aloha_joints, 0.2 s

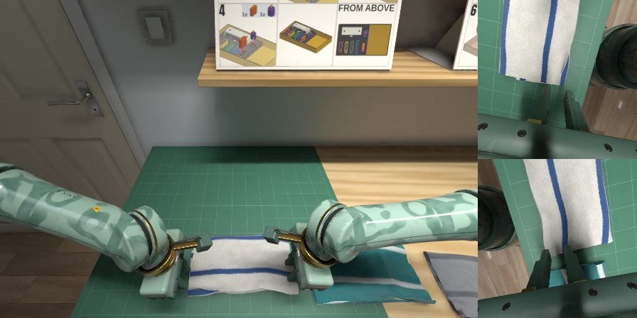R joints 79 44 -101 134 86 -88 29, 318 -120 870, 5 16 -99, 100 0 5, 22. L joints 95 40 -120 136 82 -73 32, 303 124 869, 4 -15 -99, -100 1 -4, 22. Torso joints 328. Base. Head 0 43. Camera 153 0 1369, 73 0 -68, 0 -100 0
[1.661, 0.698, -2.089, 2.379, 1.423, -1.278, 0.564, 0.20, 1.376, 0.768, -1.759, 2.337, 1.506, -1.535, 0.506, 0.20, 0.328, 0.000, 0.000, 0.000, 0.001, 0.750]

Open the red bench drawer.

[1.697, 0.670, -2.080, 2.338, 1.538, -1.279, 0.526, 0.20, 1.415, 0.736, -1.751, 2.293, 1.619, -1.548, 0.494, 0.20, 0.328, 0.000, 0.000, 0.000, 0.002, 0.751]
